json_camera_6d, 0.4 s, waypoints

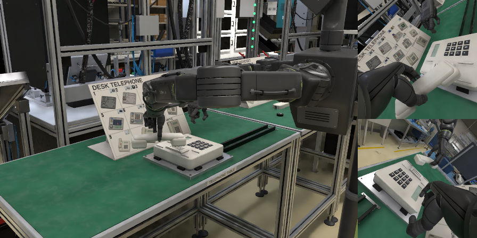R 82 14 1334, -1 96 29, -66 21 -73, 32, tips 13 9 91, 13 70 92, 5 36 62, -8 34 55, -18 33 50. L -68 55 1114, 1 96 28, 19 28 -94, 35, tips 12 -15 105, 20 -62 105, 5 -62 105, -8 -34 48, -18 -34 44. Base. Camera 506, 0 -96 -29
{"right": {"position": [0.082, 0.014, 1.334], "rotation": [0.756, 0.192, -0.627, -0.655, 0.213, -0.725], "gripper": 0.032, "thumb": [0.013, 0.009, 0.091], "index": [0.013, 0.070, 0.092], "middle": [0.005, 0.036, 0.062], "ring": [-0.008, 0.034, 0.055], "little": [-0.018, 0.033, 0.050]}, "left": {"position": [-0.068, 0.055, 1.114], "rotation": [0.981, -0.062, 0.184, 0.194, 0.277, -0.941], "gripper": 0.035, "thumb": [0.012, -0.015, 0.105], "index": [0.020, -0.062, 0.105], "middle": [0.005, -0.062, 0.105], "ring": [-0.008, -0.034, 0.048], "little": [-0.018, -0.034, 0.044]}, "base": [0.000, 0.000, 0.000]}

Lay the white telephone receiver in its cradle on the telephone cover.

{"right": {"position": [0.082, 0.014, 1.333], "rotation": [0.756, 0.192, -0.626, -0.655, 0.213, -0.725], "gripper": 0.032, "thumb": [0.013, 0.009, 0.092], "index": [0.013, 0.070, 0.091], "middle": [0.005, 0.036, 0.061], "ring": [-0.009, 0.034, 0.055], "little": [-0.018, 0.033, 0.050]}, "left": {"position": [-0.024, 0.048, 1.155], "rotation": [0.884, 0.120, -0.452, -0.468, 0.258, -0.845], "gripper": 0.020, "thumb": [0.015, -0.038, 0.099], "index": [0.019, -0.051, 0.103], "middle": [0.004, -0.051, 0.102], "ring": [-0.008, -0.034, 0.048], "little": [-0.018, -0.034, 0.044]}, "base": [0.000, 0.000, 0.000]}
